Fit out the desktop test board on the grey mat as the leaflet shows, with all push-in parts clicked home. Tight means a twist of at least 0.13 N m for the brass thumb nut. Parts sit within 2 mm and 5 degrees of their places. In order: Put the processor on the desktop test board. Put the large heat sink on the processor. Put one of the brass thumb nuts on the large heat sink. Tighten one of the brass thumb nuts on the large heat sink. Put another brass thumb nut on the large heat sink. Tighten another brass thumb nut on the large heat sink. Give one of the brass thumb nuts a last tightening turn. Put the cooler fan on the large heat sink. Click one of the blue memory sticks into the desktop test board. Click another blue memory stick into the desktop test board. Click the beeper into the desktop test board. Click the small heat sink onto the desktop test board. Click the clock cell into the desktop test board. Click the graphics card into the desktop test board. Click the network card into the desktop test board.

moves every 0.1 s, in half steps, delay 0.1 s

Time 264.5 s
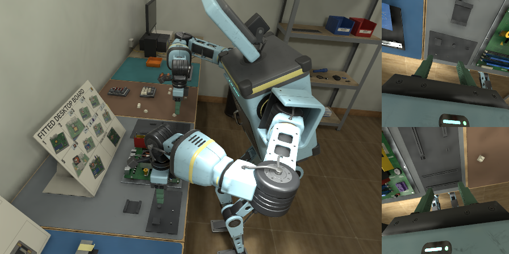C535 R495663516500600500505500600060e497603592 L487664386501600500507500600059e553607346

hold
hold
hold
hold
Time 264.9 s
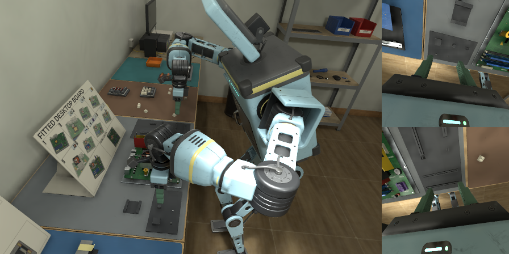C535 R495663516500600500505500600060e497603592 L487664386501600500507500600059e553607346

hold
hold
hold
hold
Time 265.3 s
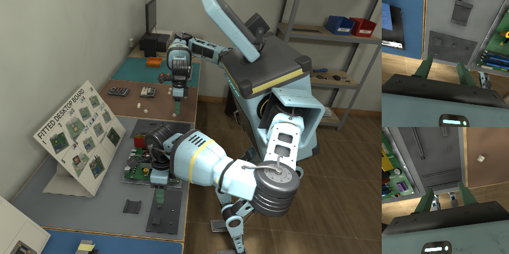C535 R495663516500600500505500600060e497603592 L487664386501600500507500600059e553607346

done
